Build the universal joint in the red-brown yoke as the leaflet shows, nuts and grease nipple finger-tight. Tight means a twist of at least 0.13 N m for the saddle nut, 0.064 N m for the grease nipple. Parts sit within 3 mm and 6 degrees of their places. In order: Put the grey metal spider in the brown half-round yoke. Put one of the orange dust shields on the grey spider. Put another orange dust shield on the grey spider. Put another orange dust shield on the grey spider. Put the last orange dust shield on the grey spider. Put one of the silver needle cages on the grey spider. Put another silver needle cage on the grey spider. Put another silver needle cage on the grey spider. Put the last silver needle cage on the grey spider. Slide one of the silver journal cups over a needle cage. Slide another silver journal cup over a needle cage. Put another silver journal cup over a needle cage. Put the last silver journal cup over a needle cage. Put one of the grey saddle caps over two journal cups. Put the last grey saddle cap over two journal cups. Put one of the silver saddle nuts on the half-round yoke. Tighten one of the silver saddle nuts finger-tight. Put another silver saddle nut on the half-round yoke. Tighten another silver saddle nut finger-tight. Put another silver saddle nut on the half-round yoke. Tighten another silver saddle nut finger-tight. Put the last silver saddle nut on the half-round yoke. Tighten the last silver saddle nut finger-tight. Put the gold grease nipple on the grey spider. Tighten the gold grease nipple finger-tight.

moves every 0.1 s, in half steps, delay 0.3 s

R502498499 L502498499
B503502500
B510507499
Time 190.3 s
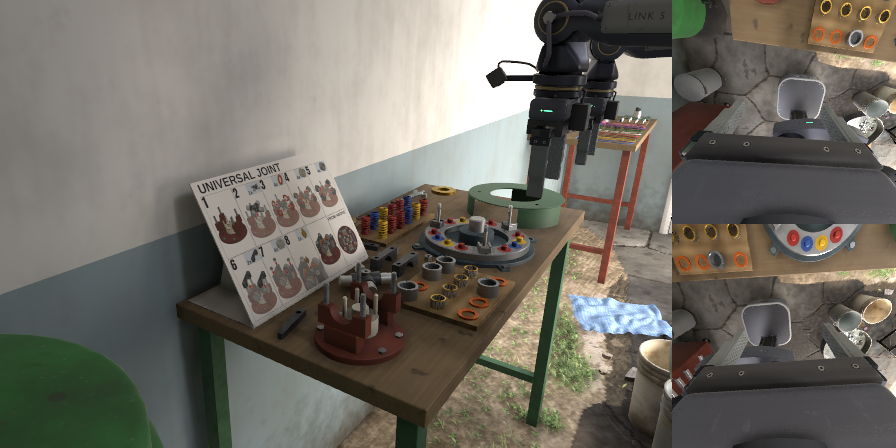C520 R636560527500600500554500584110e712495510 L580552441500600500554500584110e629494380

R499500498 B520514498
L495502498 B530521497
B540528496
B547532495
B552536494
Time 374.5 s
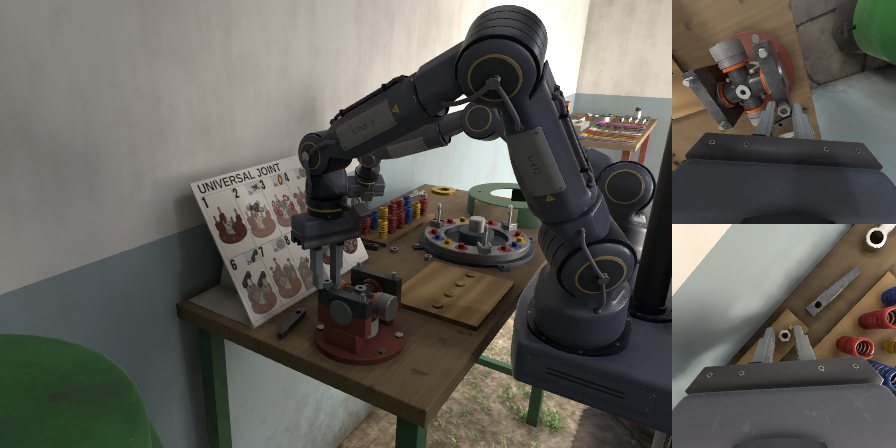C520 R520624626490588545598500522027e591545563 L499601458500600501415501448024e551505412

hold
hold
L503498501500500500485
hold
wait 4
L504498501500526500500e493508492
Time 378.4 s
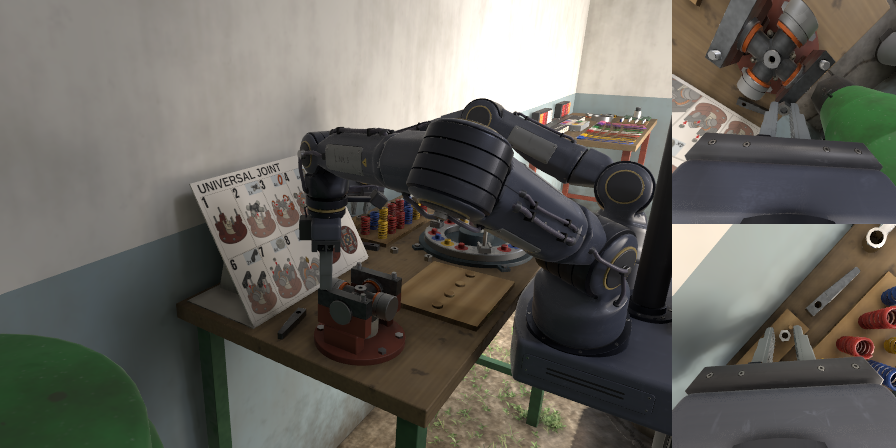C520 R520624626490588546598500522027e591545563 L498602458499600500501500400016e536533389

hold
hold
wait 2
L503500501500474500500
L503498501500428500500e503484509
L502498499500392500500
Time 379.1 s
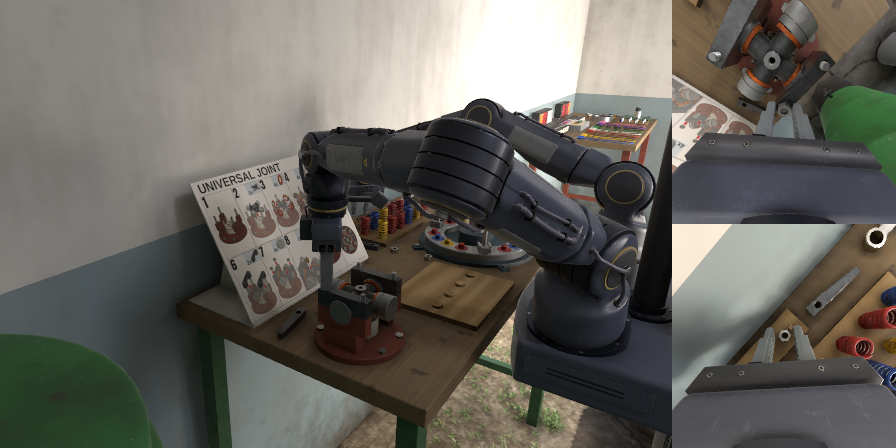C520 R520624626490588546598500522027e591545563 L499602458499600500501500400024e536533389

L502498499500376500500
L502498499500378500500e513468519
L503496501500378500500
L502498499500378500500
L502498499500374500500e512472521
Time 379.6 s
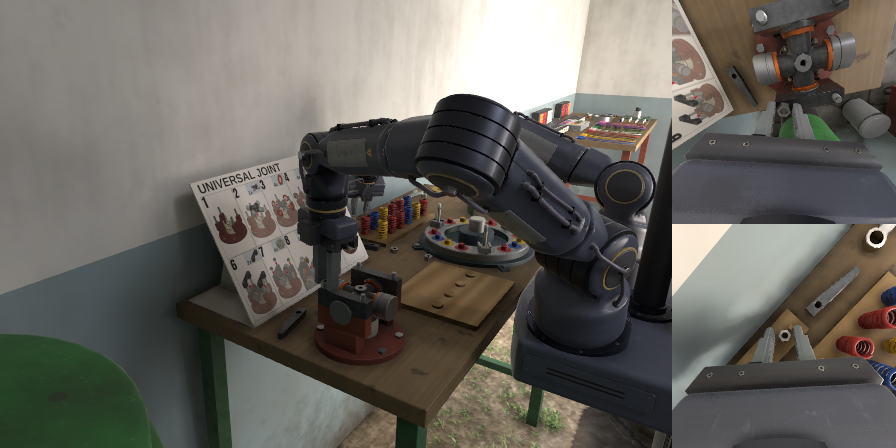C520 R520624626490588546598500522027e591545563 L499602458500600500570500428024e538527392

L504498499500374500500
L504498501500378500500
L503498501500376500500e510476522
L502498499500376500500
L502498499500378500500e507484519
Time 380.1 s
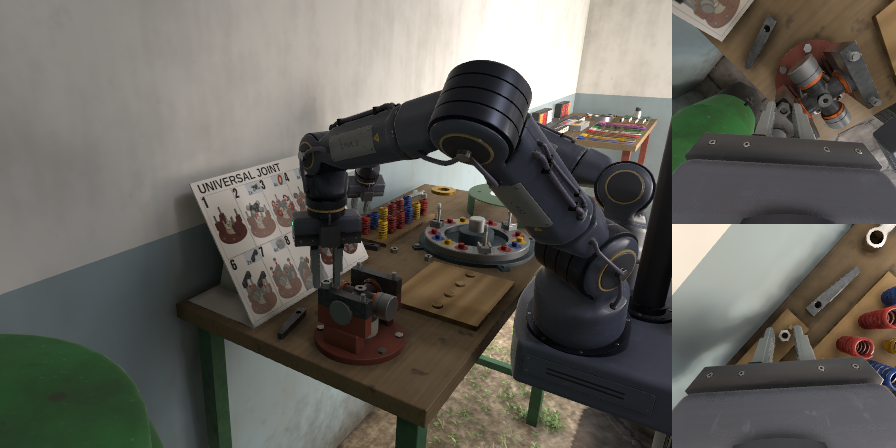C520 R520624626490588546598500522027e591545563 L498602458500600500596500528024e542519397

L504498499500378500500
L504498501500376500500
L502498499500376500500e507484519
L503498501500378500500
L502498499500376500500
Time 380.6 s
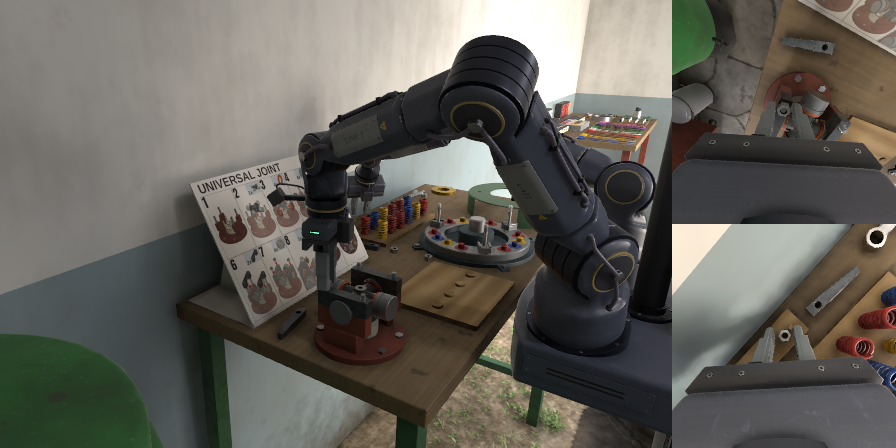C520 R520624626490588546598500522027e591545563 L499602458501600500519500598024e545513402

L503498501500376500500e506488517
L502498499500378500500
L502498499500378500500
L502498499500376500500e506490517
L504498501500378500500
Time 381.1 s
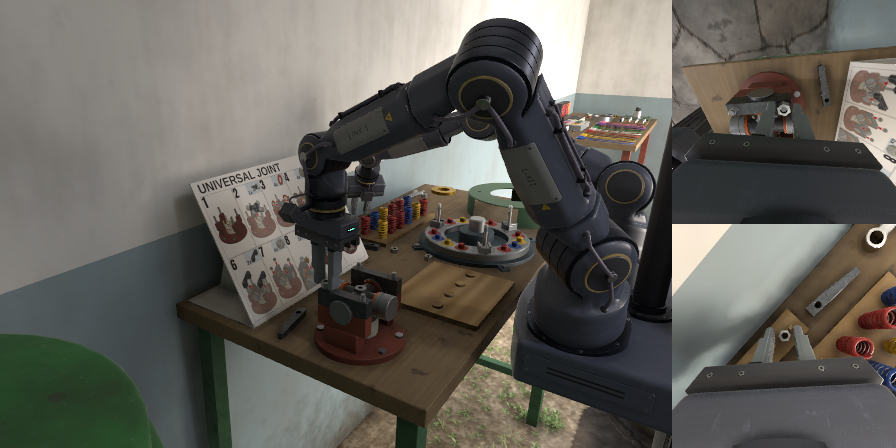C520 R521624626490588546598500522027e591545563 L499602458501600500422500563024e548509407

L502498499500376500500
L502498499500404500500
L502498499500450500500
hold
hold
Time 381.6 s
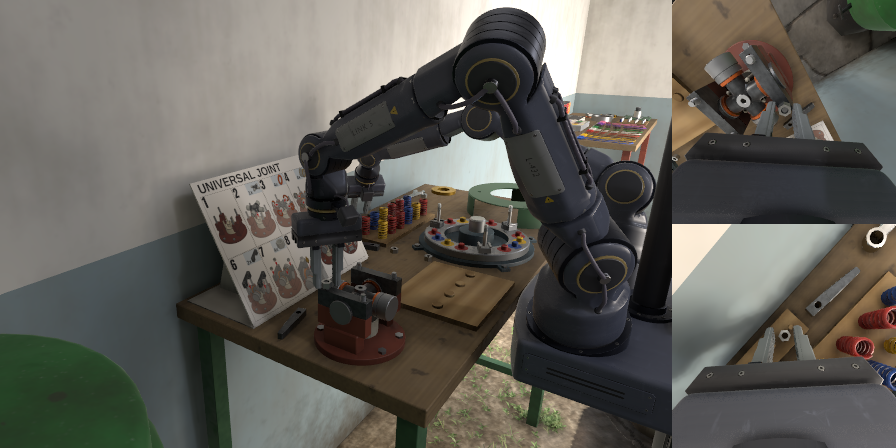C520 R520624626490588545598500522027e591545563 L499602458500600501408501460024e550506411

hold
L502498499500502500485
hold
hold
hold
hold
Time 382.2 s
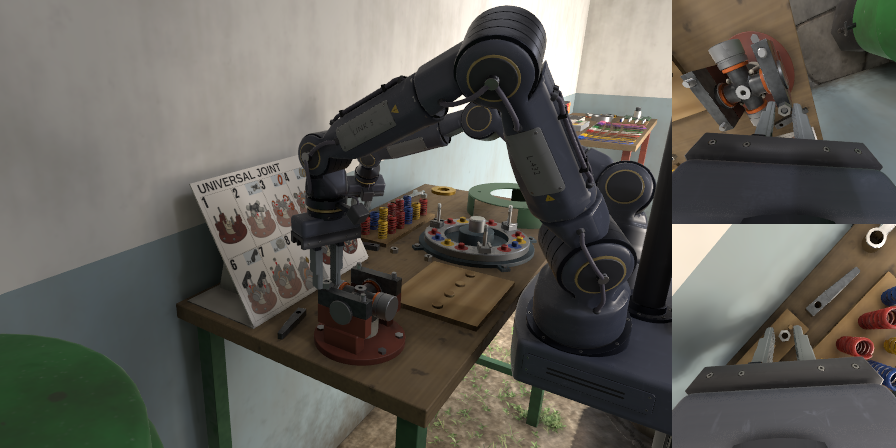C520 R520624626490588545598500522027e591545563 L499602458500600501414501450024e551505412

hold
L504500501500526500500e493508492
L504500501500572500500
L504500501500608500500
L504500501500622500500
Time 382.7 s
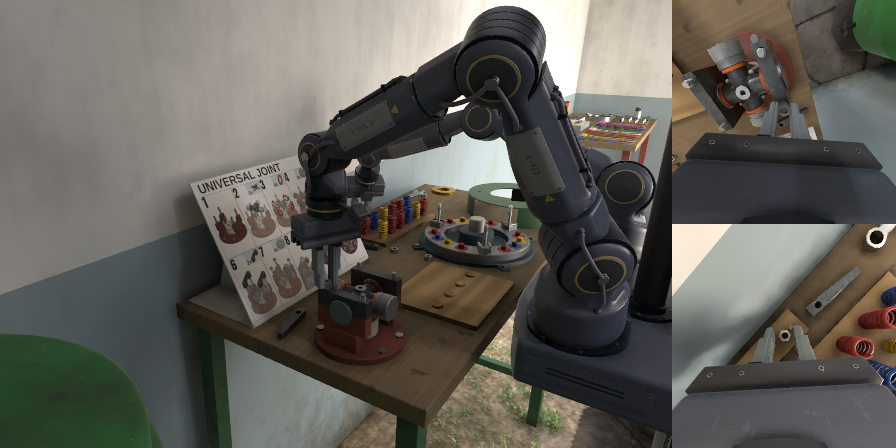C520 R520624626490588545598500522027e591545563 L498602458500600501413501451016e551505412

L504500501500622500500e485516482
L504500501500624500500
L503500501500626500500
L503500501500626500500
L503500501502624499500e486520479
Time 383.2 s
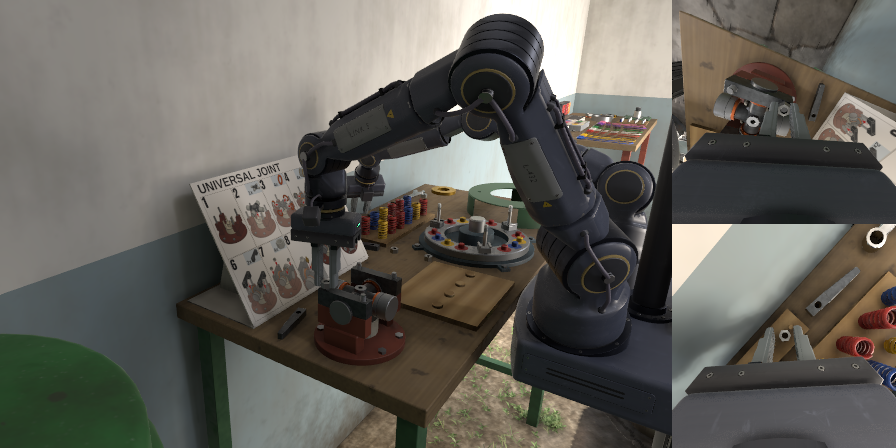C520 R520623626490588546598500522027e591545563 L499602458501600500409501542016e549508409

L503500501502624499500
L503500501500624500500
L503500501500622500500e484522480
L503500501502624499500
L503500501502626499500e483528476
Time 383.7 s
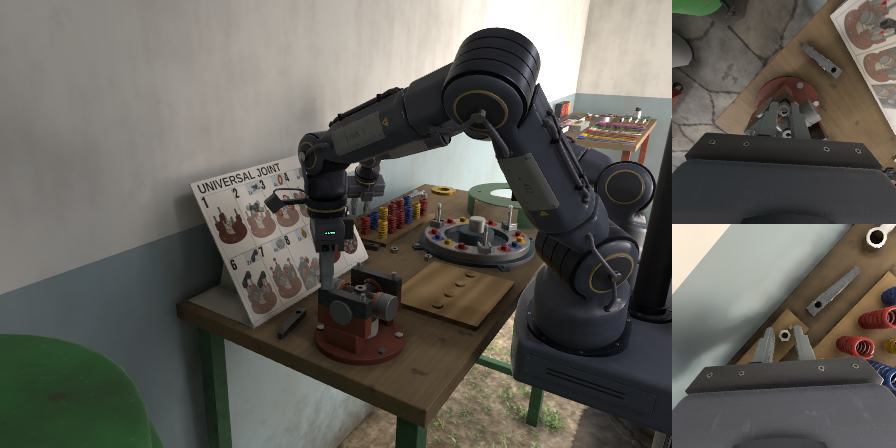C520 R520624626490588546598500522027e591545563 L499602458501600499497501600016e547511404

L503500501500622500500
L503500501500622500500e484528478
L503500501502624499500
L503500501502622499500e481534477
L503500501500624500500
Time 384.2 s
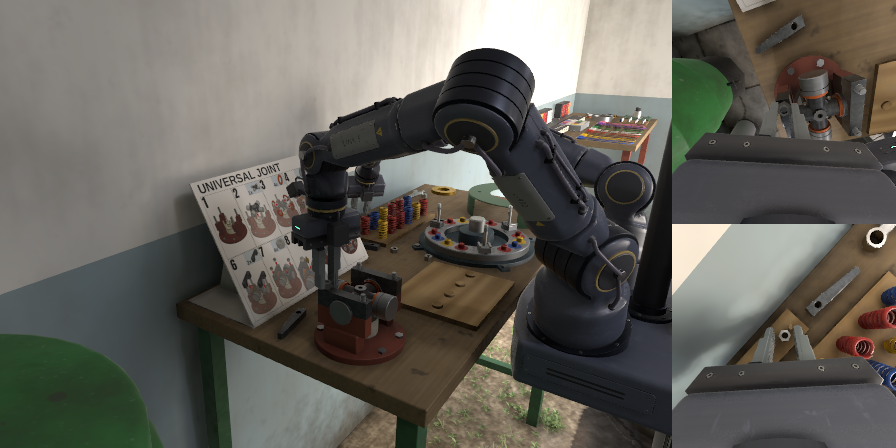C520 R520624626490588546598500522027e591545563 L499602458500600499588501548016e544517399

L503500501500622500500e480536479
L503500501502622499500
L503500501502622499500e481540481
L503500501500626500500
L503500501500626500500e481542483
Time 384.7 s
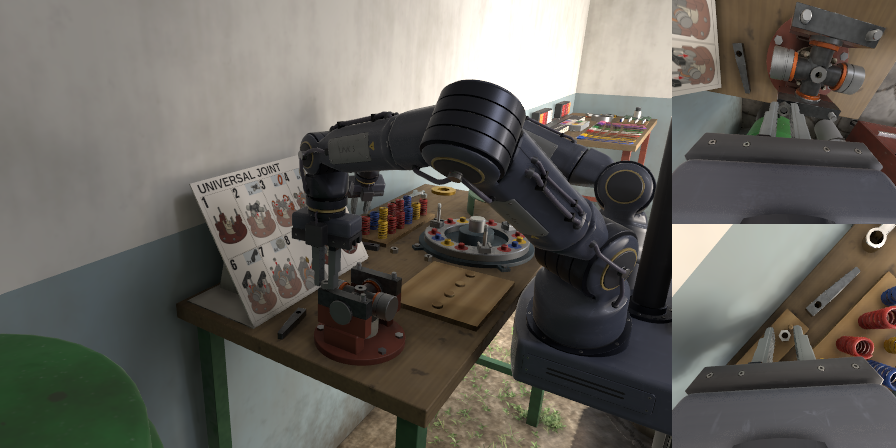C520 R520623626490588546598500522027e591545563 L498602458500600499583500445016e540524394

L504500501502598499500
L504500501502550499500
hold
hold
L504500501500498500510
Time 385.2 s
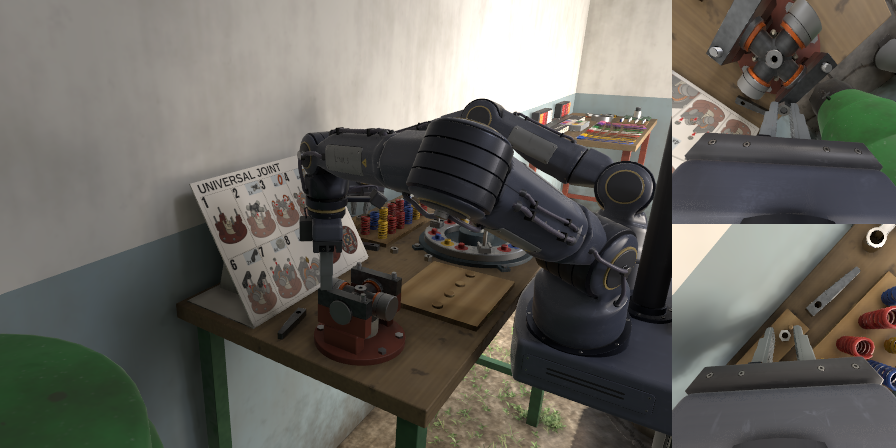C520 R520624626490588546598500522027e591545563 L498602458500600500501500400016e536533389

L504500501500498500508
hold
hold
L502498499500492500500
L502498499500452500500
L503496501500408500500e507476513
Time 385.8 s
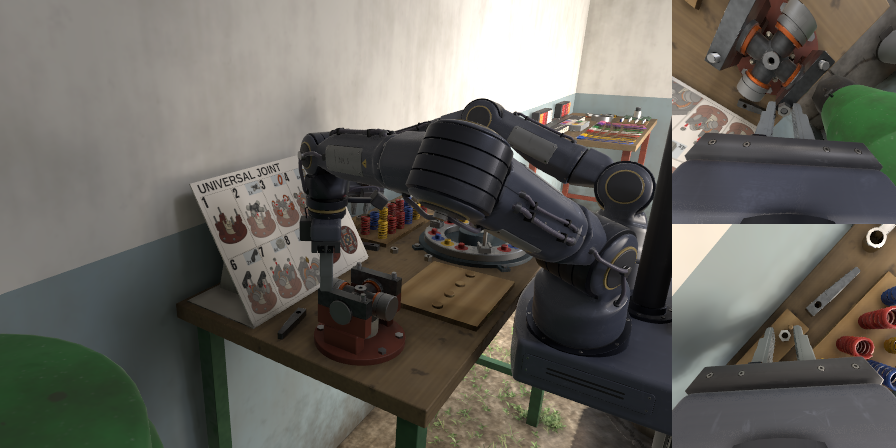C520 R520624626490588546598500522027e591545563 L499602458500600500499500400024e536533389

L503496501500382500500
L502498499500376500500e511468519
L502498499500378500500
L502498499500376500500e512470521
L502498499500378500500
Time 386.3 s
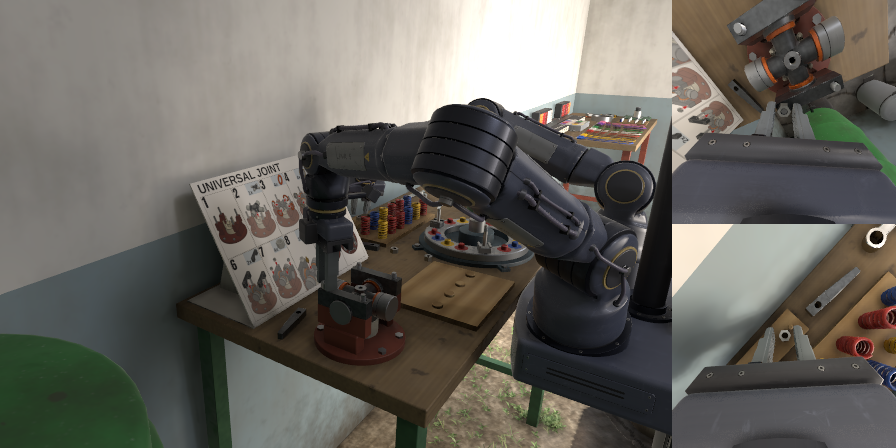C520 R520623626490588546598500522027e591544563 L499602458500600500551500414024e538529391

L502498499500376500500e510474522
L503498501498374501500
L503498501500376500500e508478523
L503498501500378500500
L504498499500376500500
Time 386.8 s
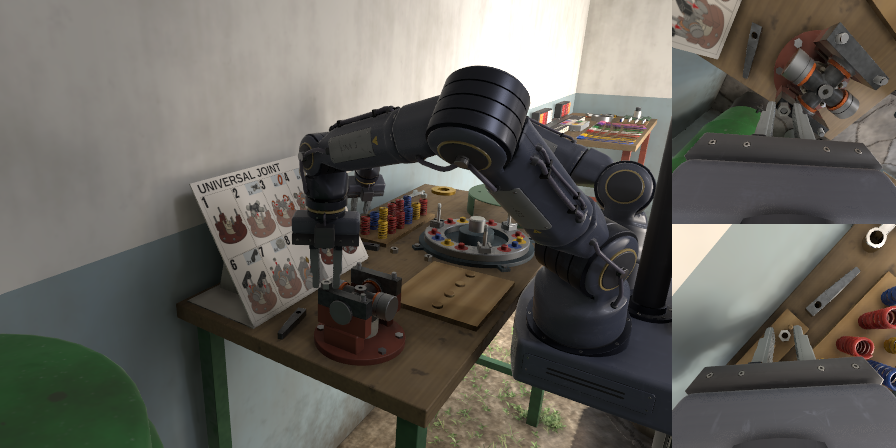C520 R520624626490588546598500522027e591545563 L499602458500600500600500505024e542520396

L504498499500376500500e509482520
L502498499500378500500
L502498499500376500500
L503498501500376500500e507484519
L504498501500376500500
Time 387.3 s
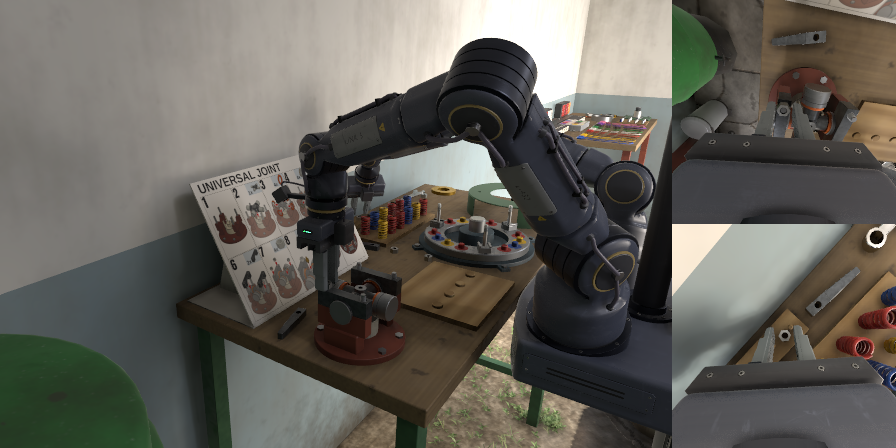C520 R520624626490588546598500522027e591545563 L499602458500600500542500591024e545514402

L502498499500376500500
L502498499500378500500e505490515
L502498499500376500500
L502498499500376500500
L503498501500376500500
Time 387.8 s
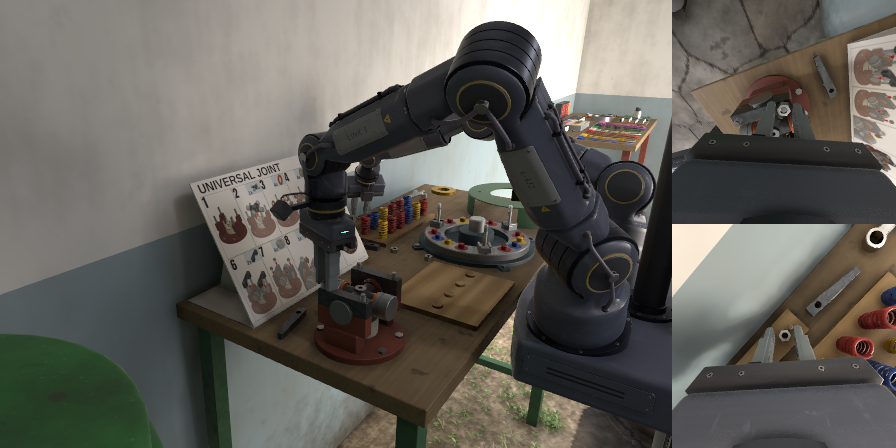C520 R520624626490588546598500522027e591545563 L499602458501600500439500579024e548509407

L504498501500374500500e503492516
L502498499498386501500
L502498499500428500500
L502498499500470500500
hold
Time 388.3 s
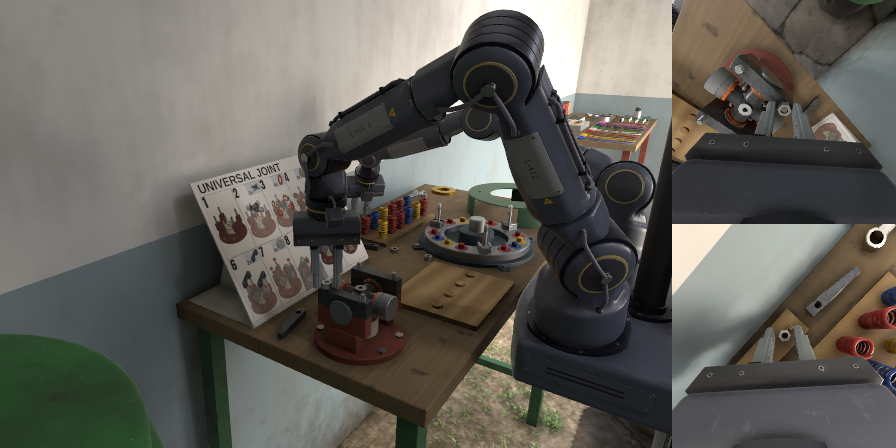C520 R520624626490588545598500522027e591545563 L499602458501600501402501481024e550506411

hold
L502498499500500500485
hold
hold
hold
hold
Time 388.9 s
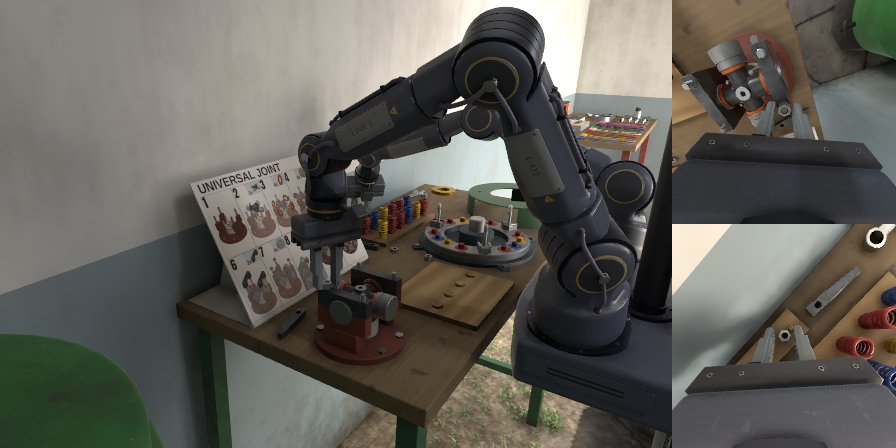C520 R520624626490588545598500522027e591545563 L499602458501600500413501451024e550505412

hold
L504500501501508502500
L504500501501548502500
L504500501500594500500e489512487
L504500501500618500500
L504500501500624500500
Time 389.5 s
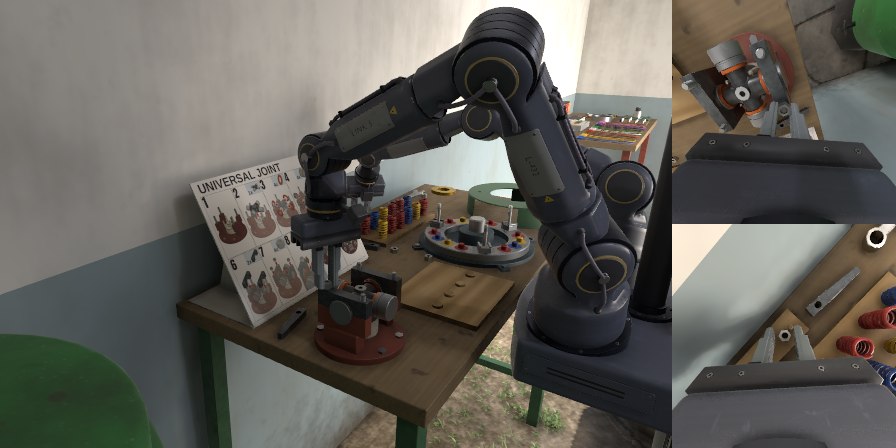C520 R520624626490588545598500522027e591545563 L498602458500600500412500452016e550505412

L504500501500622500500e486516484
L503500501500624500500
L503500501500626500500
L503500501500626500500e485520482
L503500501500624500500
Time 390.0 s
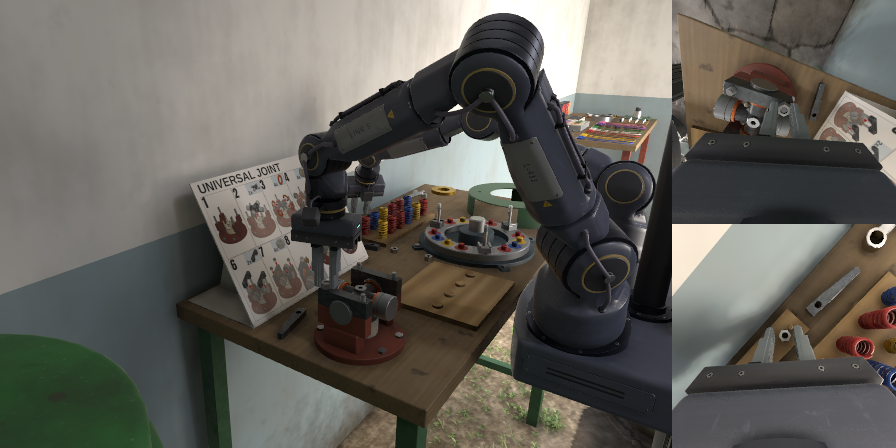C520 R520624626490588545598500522027e591545563 L499602458500600500410500544016e549508408

L503500501500626500500
L503500501500624500500e484522480
L503500501500624500500
L503500501500626500500
L503500501500624500500e482526479
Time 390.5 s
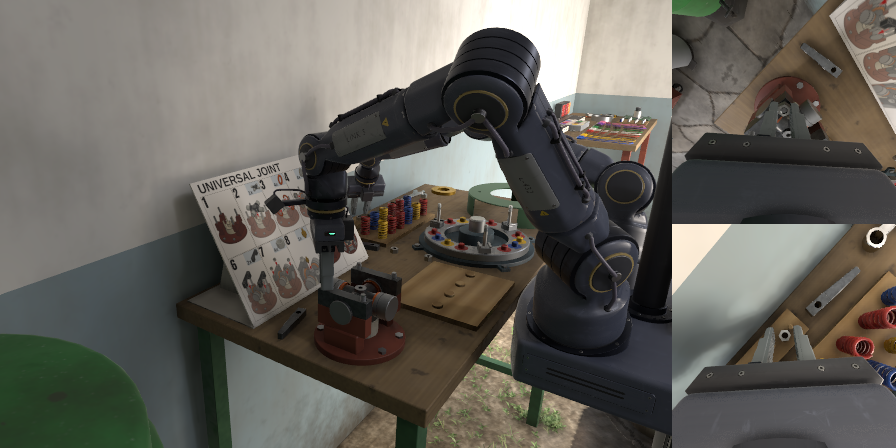C520 R520624626490588546598500522027e591545563 L499602458500600500498500600016e546512404

L503500501500624500500
L503500501500622500500e482532479
L503500501500624500500
L503500501500622500500e482534479
L503500501500626500500
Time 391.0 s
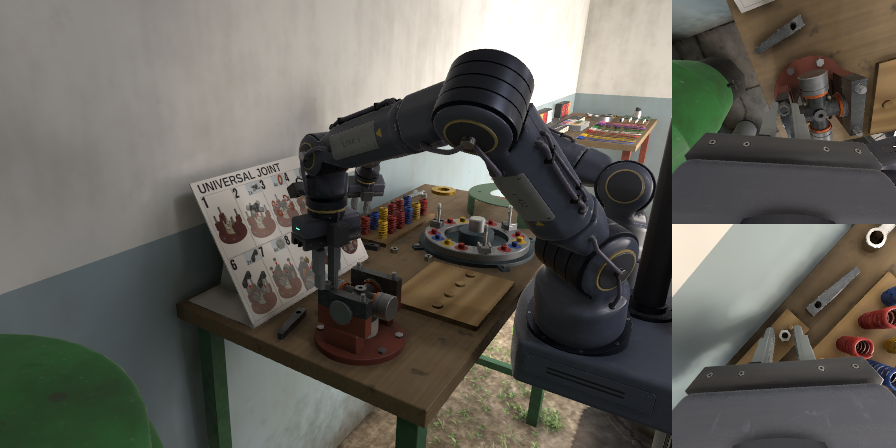C520 R520623626490588546598500522027e591544563 L499602458500600499588500547016e543517398

L503500501500624500500e480538479
L503500501500624500500
L503500501500624500500e481540481
L503500501502626499500
L504500501502616499500
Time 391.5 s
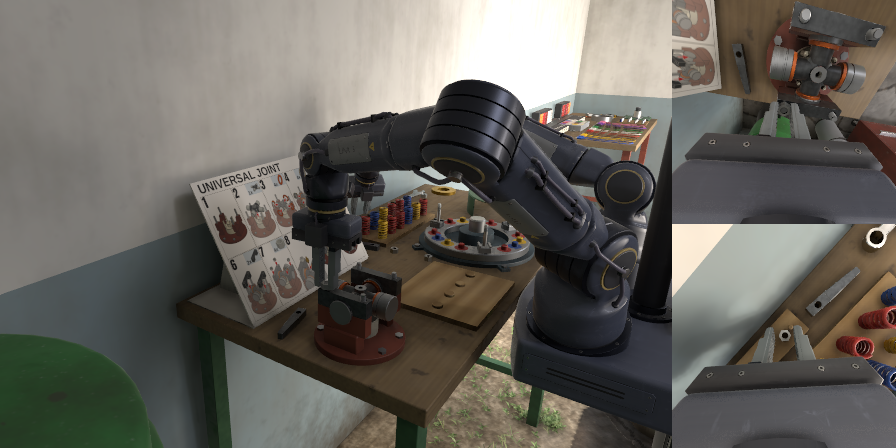C520 R520623626490588546598500522027e591545563 L498602458499600500582500443016e539525393

L504500501500574500500e487528492
L504500501500530500500
hold
hold
L504500501500500500510
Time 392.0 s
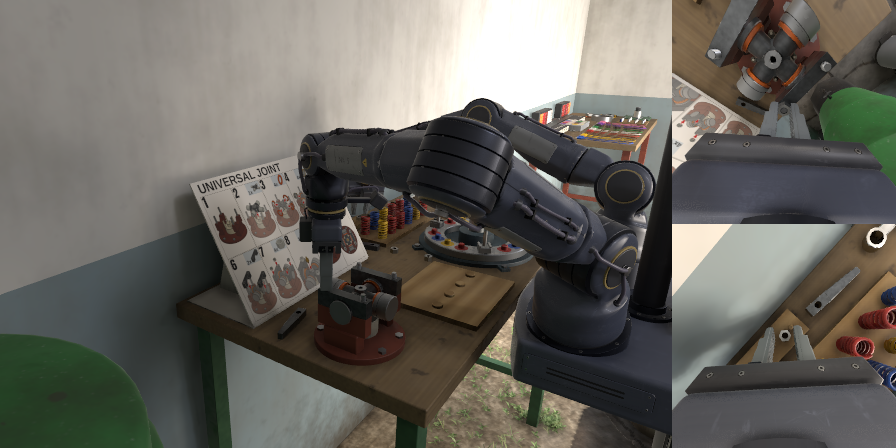C520 R520624626490588545598500522027e591545563 L498602458500600500499500400016e536533389

L504500501500500500508
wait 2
L503498501500498500500
hold
L502498499500492500500
L502498499500454500500
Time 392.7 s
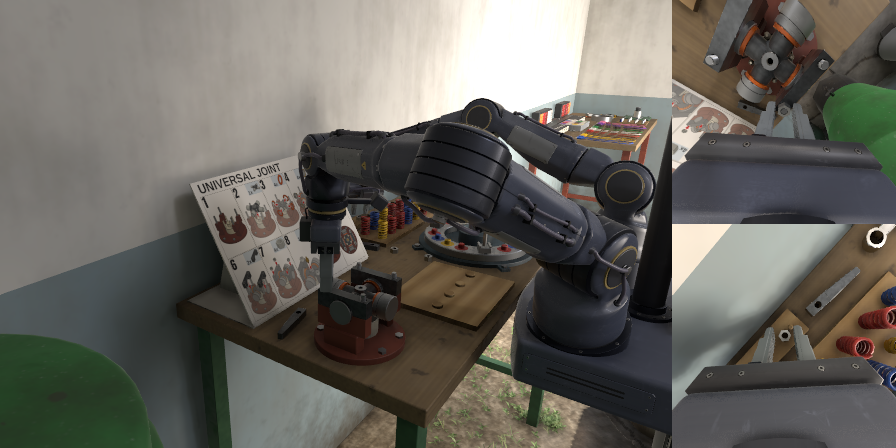C520 R520624626490588546598500522027e591545563 L499602458500600500497500400024e536534389

L502498499500410500500
L503498501500388500500e512470515
L504498501500382500500
L502498499500380500500e510470518
L502498499500382500500
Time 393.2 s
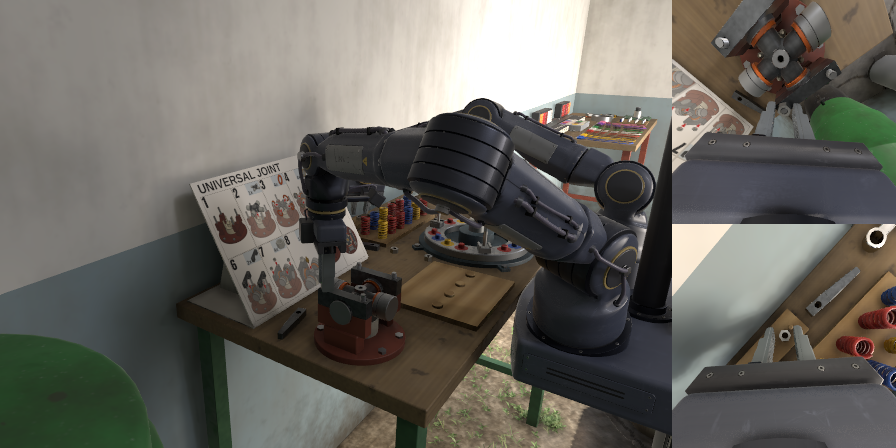C520 R520624626490588546598500522027e591545563 L498602458500600500528500404024e537531390

L502498499500382500500e511474519
L504498501500382500500
L502498499500382500500
L502498499500384500500e507478521
L502498499498382501500
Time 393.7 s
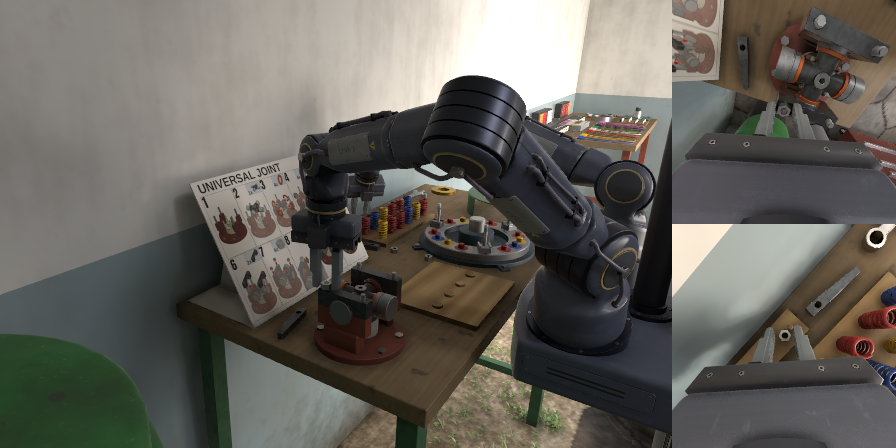C520 R520624626490588546598500522027e591545563 L499602458500600500597500476024e540522395

L504498499500382500500
L503496501500384500500e507482519
L503498501500382500500
L503498501500382500500
L504498499500384500500e509486518
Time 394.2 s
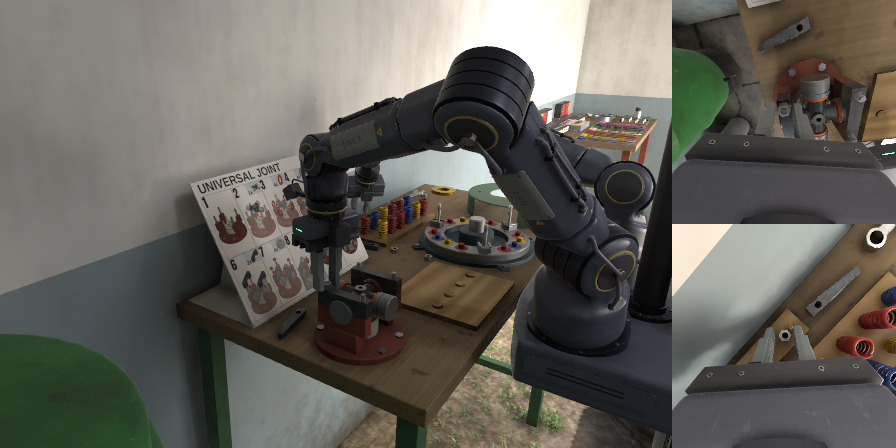C520 R520624626490588546598500522027e591545563 L499602458500600500569500572024e544515400

L502498499500380500500
L502500499500382500500
L502498499500382500500e506488517
L504498499500390500500
L504498499500428500500
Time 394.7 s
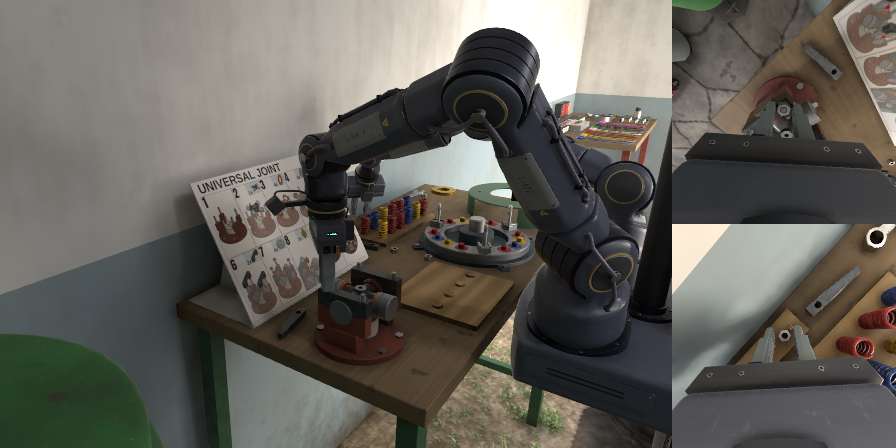C520 R521624626490588546598500522027e591545563 L499602458501600500472500596024e547511405

L503498501500470500500
hold
hold
L502498499501500502485
hold
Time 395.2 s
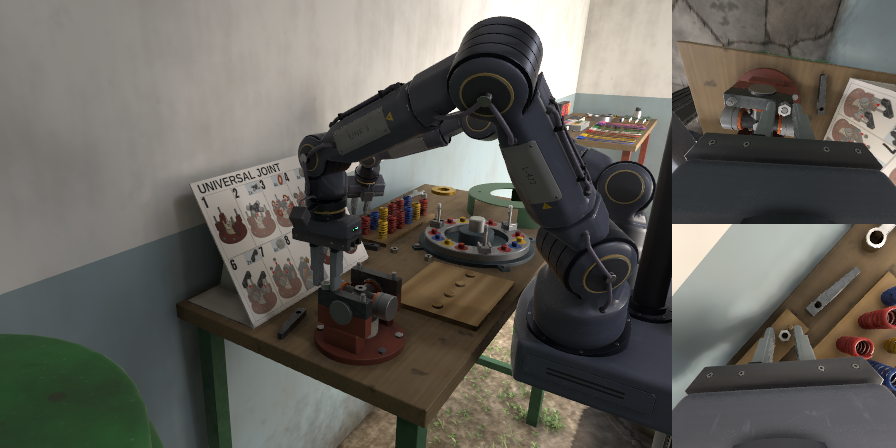C520 R521624626490588545598500522027e591545563 L499602458501600500415501552024e548508408

hold
hold
hold
hold
L502498499500508500500
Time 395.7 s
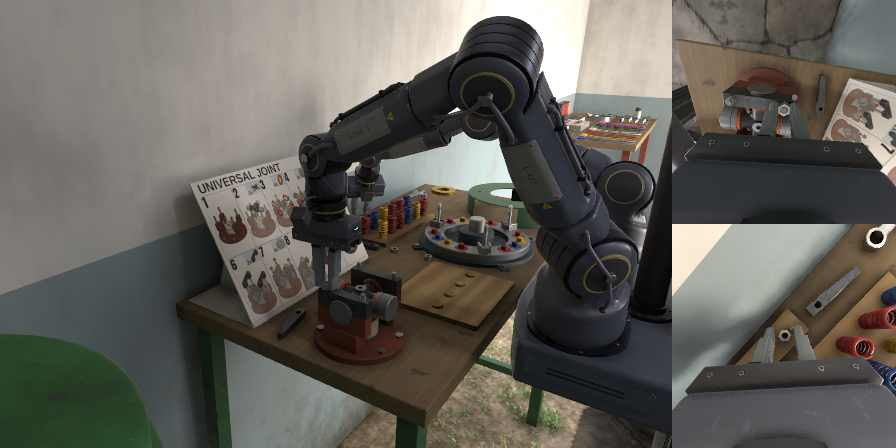C520 R520624626490588545598500522027e591545563 L499602458500600501415500552016e549508408

L502498499500548500500
L502498499500592500500e486516486
L502498499500618500500
L502498499500624500500
L502498499500624500500e483520483
L502498499500620500500
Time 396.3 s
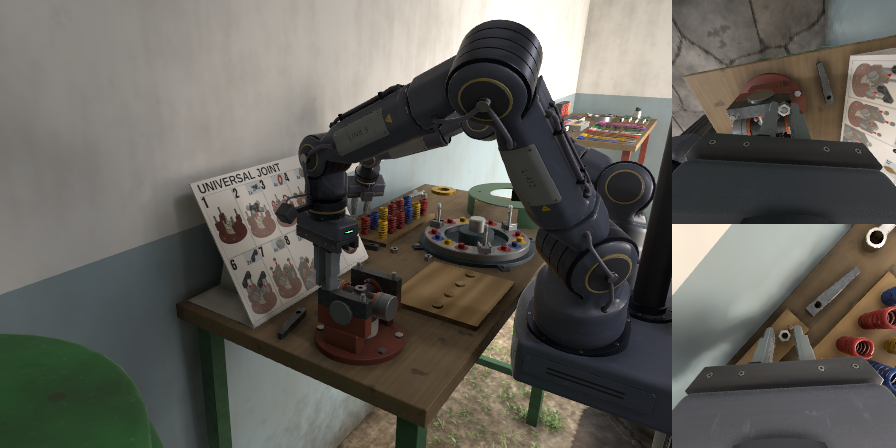C520 R520624626490588545598500522027e591545563 L499602458500600500444500583016e548509407

L503498501500622500500e483524481
L503498501500624500500
L503498501501624502500e484528478
L503498501501622502500
L503498501500622500500
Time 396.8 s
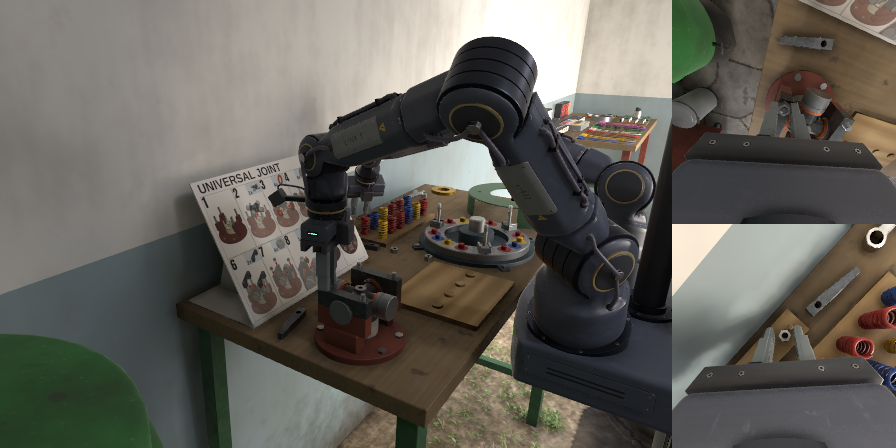C520 R520624626490588546598500522027e591545563 L499602458501600500547500588016e545514402

L503498501500622500500e483530481
L503498503500624500500
L503498503500624500500
L503498503502624499500e480536479
L503498503502624499500
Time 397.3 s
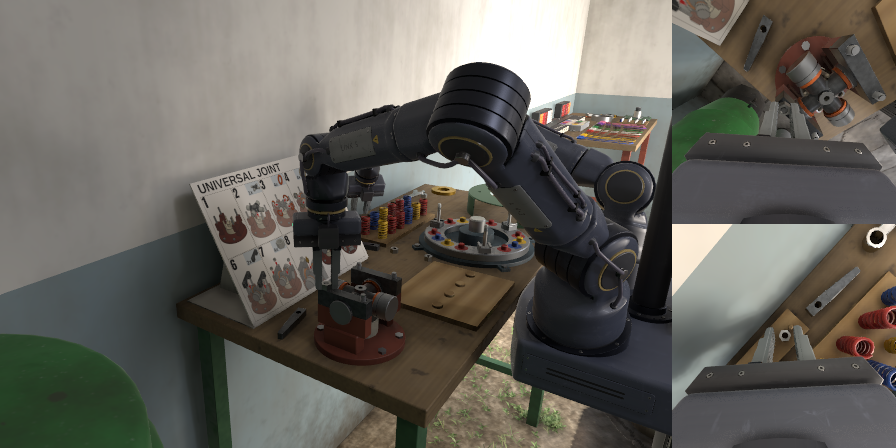C520 R520624626490588546598500522027e591545563 L498602457500600499600500500016e542520396

L505498502502624499500e481542481
L505498502500622500500
L505498502500622500500e482542485
L505498502500614500500
L505498502502576499500
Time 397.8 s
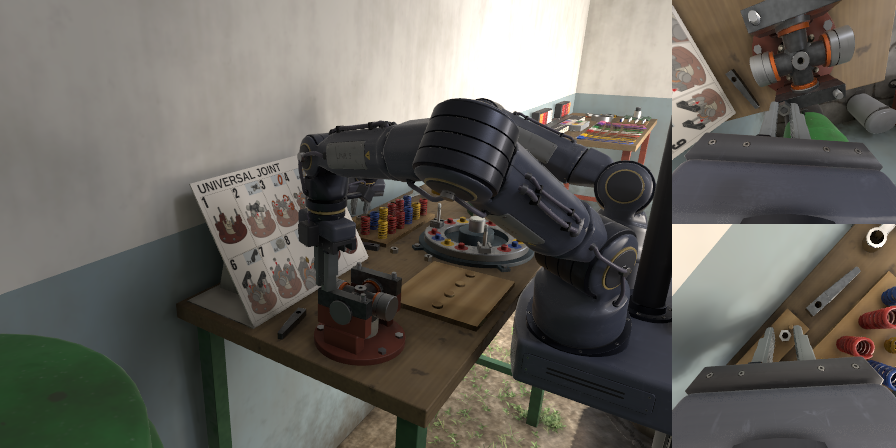C520 R520624626490588546598500522027e591545563 L498602458500600500546500411016e538528391

L504498501502532499500
L504498501500508500500
hold
L503498501500502500510
L503498501500502500507
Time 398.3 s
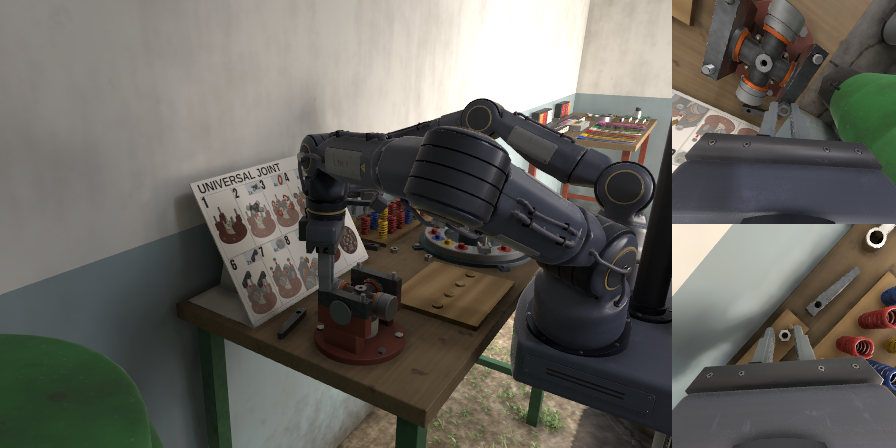C520 R520623626490588546598500522027e591545563 L498602458500600501484500401017e535535389

hold
hold
hold
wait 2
R503502501 L504494499
R503508501 L504486499
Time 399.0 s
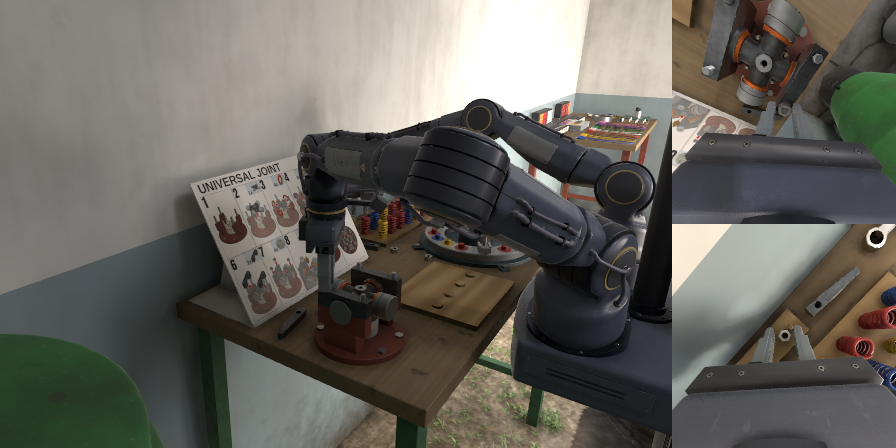C520 R520624626490588546598500522027e591545563 L498602458500600500483500402024e535535389

R504516501 L502474499
R504518501 L503464501
R504514499 L503464501
R502508499 L503470501
L502484499
hold
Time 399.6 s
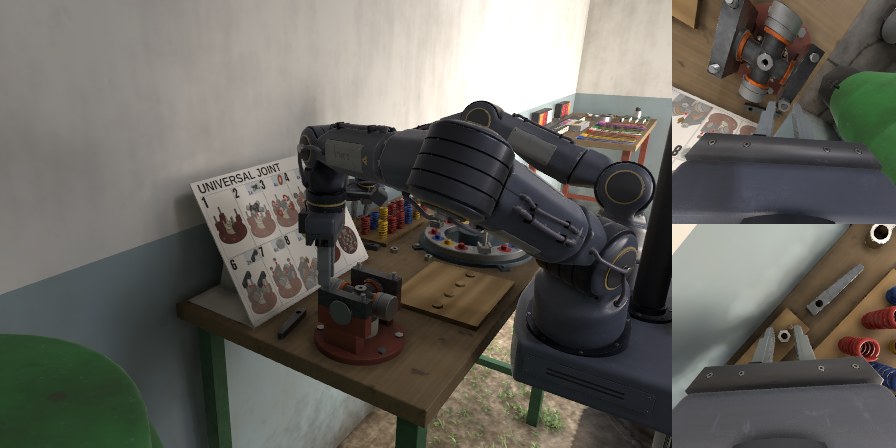C520 R521626626490589545598500522027e591546563 L498598458500600500483500402024e536533389

R504498501
hold
hold
hold
hold
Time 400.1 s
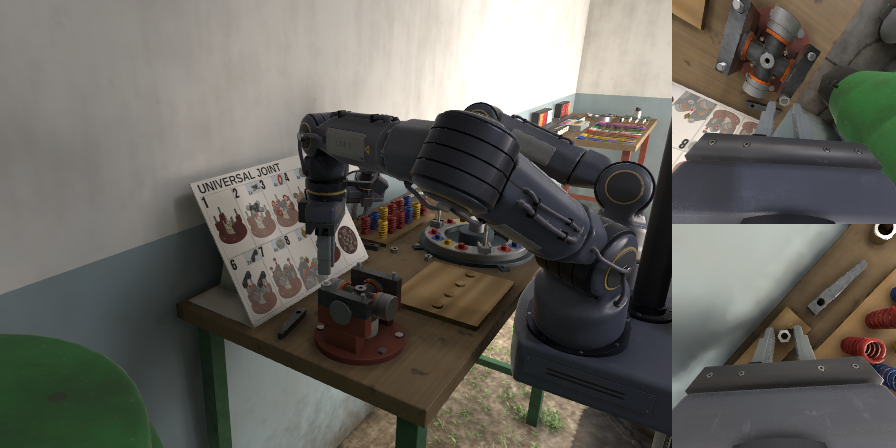C520 R521628626490588545598500522027e591547563 L498594458500600500483500402024e537531389

R502498499500498500473
hold
hold
hold
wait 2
R503496501 L504498499500492500500
